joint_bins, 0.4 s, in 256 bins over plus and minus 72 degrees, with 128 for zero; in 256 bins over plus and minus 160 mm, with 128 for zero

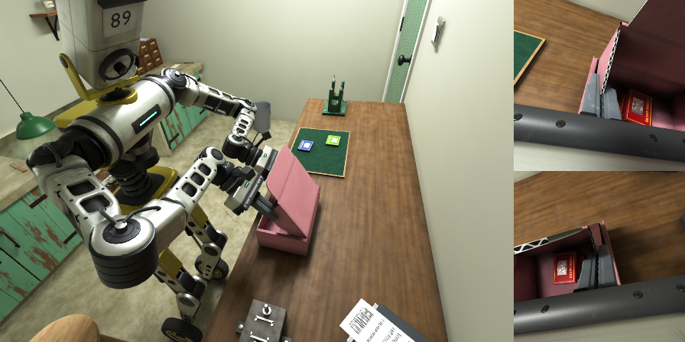R joints 87 31 -102 124 -147 90 106, 466 -85 131, 74 -6 -67, -11 -99 -4, 2. L joints 47 37 -76 125 -8 -85 82, 481 103 103, 90 -1 -44, 1 -100 4, 2. Torso joints 446. Camera 595 -511 639, -27 73 -63, 96 28 -9

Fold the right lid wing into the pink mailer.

126 128 123 132 117 130 131 0 125 130 124 128 117 133 131 0 128
